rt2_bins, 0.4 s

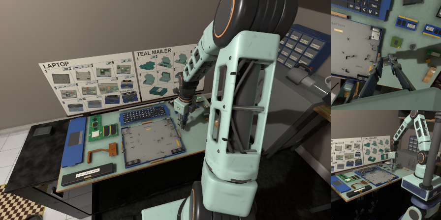R 459 -85 68, 1 0 -100, 54 -84 1, 23. Base. Camera -2 116 685, 68 -16 -72, -23 -97 0

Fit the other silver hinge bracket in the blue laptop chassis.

0 143 198 136 128 128 96 231 128 128 128
